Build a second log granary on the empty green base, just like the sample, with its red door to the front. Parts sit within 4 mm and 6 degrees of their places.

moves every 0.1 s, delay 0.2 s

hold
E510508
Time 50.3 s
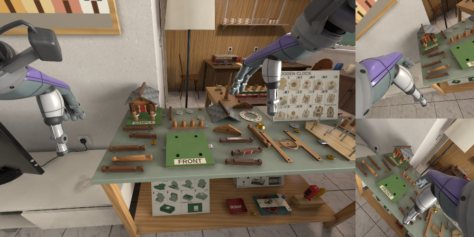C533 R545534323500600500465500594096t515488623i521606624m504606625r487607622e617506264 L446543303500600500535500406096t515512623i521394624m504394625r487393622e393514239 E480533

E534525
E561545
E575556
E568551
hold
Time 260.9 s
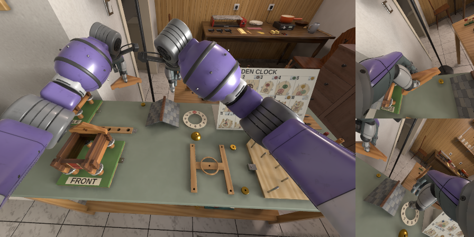C548 R496576361501600501502499600024t515527624i523566626m506567626r490540566e553559298 L439584387500600500540500408011t515466624i523441625m505441625r489457556e428554294 E500548

B497499584
Lm500513493 B497499583
B497500581
B497500579
B497500578
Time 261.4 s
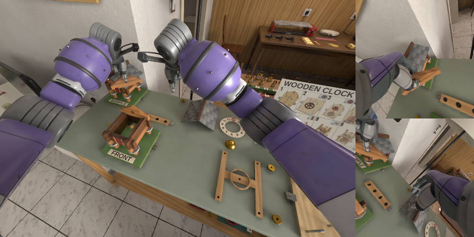C548 R496576361501600501502499600024t515527624i523566626m506567626r490540566e553559298 L439584387500600500540500408011t515466624i523441625m506441625r489457556e428554294 E500548

B497500571
B498500568
B498499563
B498499556
B498500550
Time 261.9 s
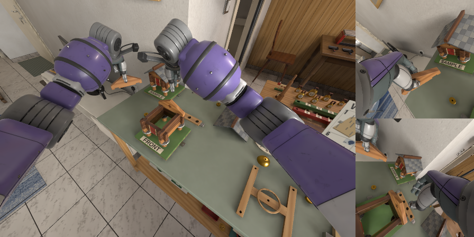C548 R496576361501600502502498600024t515527624i523566626m506567626r490540566e554559298 L439584387500600500540500408011t515466624i523441625m506441625r489457556e428554294 E500548

B498500542
B499500534
B499500527
B499500519
B500500510
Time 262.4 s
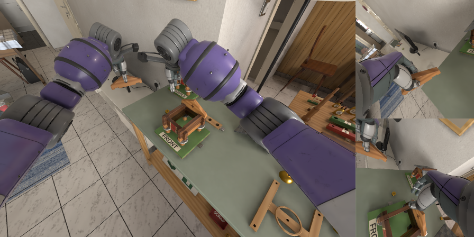C548 R496576361501600502502498600024t515527624i523566626m506567626r490540566e554559298 L439584387500600500540500408011t515466624i523441625m506441625r489457556e428554295 E500548

hold
hold
hold
hold
hold
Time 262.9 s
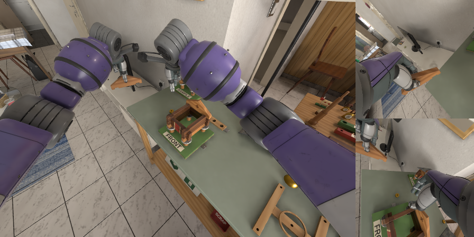C548 R496576361501600502502498600024t515527624i523566626m506567626r490540566e554559298 L439584387500600500540500408011t515466624i523441625m506441625r489457556e428554294 E500548

hold
hold
R509502499500498500500t500498500i500501500m500501500e513499499
R521505497500496500500e525502497
R536508496500494500500
R546511495499491500500
